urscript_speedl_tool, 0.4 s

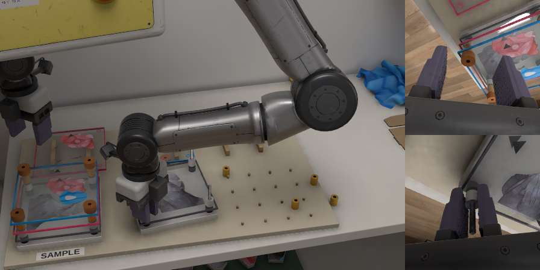R -113 764 778, 0 100 0, 54 0 84, 15. L -348 663 900, 1 100 0, 90 0 -43, 56. Base. Camera 1628, 0 60 80, 100 0 0

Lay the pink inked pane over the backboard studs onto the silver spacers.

speedl(in_tool([0.000, 0.000, -0.012, 0.00, 0.00, 0.00]), a=5) # right
rq_move(179) # right
speedl(in_tool([0.005, -0.004, 0.006, 0.01, 0.00, 0.12]), a=5) # left
rq_move(103) # left
set_base([0.000, 0.000, 0.000])
